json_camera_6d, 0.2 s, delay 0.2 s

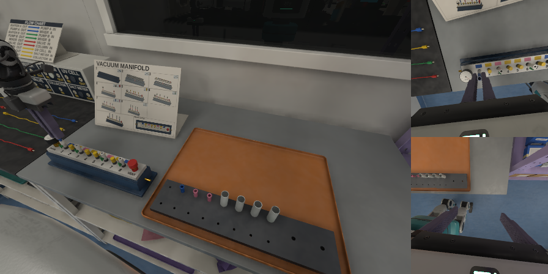R 389 107 75, 0 74 67, 89 30 -34, 128. L -508 -10 594, 0 74 67, 95 22 -24, 14. Base. Head 27 42. Camera 534, 0 -74 -67
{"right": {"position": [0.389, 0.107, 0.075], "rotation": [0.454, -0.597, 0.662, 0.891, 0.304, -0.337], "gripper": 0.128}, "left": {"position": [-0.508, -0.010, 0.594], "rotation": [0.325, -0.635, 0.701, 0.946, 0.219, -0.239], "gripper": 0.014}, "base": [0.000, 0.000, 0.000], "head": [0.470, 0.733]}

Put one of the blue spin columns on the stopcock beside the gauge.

{"right": {"position": [0.389, 0.107, 0.075], "rotation": [0.454, -0.597, 0.662, 0.891, 0.304, -0.337], "gripper": 0.128}, "left": {"position": [-0.509, -0.007, 0.596], "rotation": [0.325, -0.635, 0.701, 0.946, 0.220, -0.239], "gripper": 0.000}, "base": [0.000, 0.000, 0.000], "head": [0.472, 0.733]}
